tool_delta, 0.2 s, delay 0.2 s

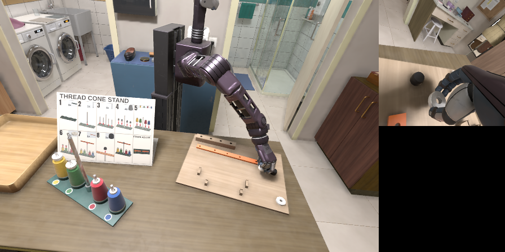R 357 614 543, 0 100 0, 53 0 -85, 26, tips 12 18 104, 20 56 105, 5 57 105, -8 34 49, -18 34 44. Base. Camera 1516, 5 61 79, 100 -7 0

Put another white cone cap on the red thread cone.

R413495458500500517485t503527492i498486496m500487495r499501499l500500500 B500500500
